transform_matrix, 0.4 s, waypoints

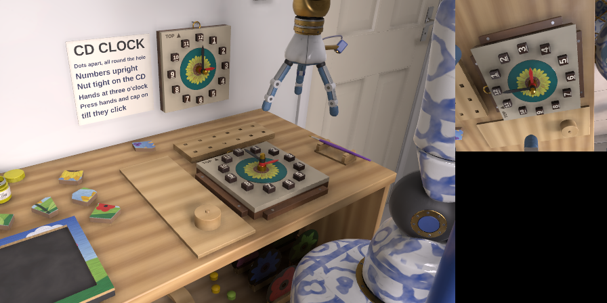R 412 -62 189, 0 0 -100, -73 68 0, 142, tips 0 -82 147, 71 41 147, -71 41 147. Base. Camera -166 559 489, 71 -53 -46, -58 -81 3
matrix: -0.682 -0.732 0.003 0.412 -0.732 0.682 0.002 -0.062 -0.004 -0.001 -1.000 0.189; gripper: 0.142; thumb: 0.000 -0.082 0.147; index: 0.071 0.041 0.147; middle: -0.071 0.041 0.147
base: 0.000 0.000 0.000

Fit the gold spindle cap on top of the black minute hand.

done
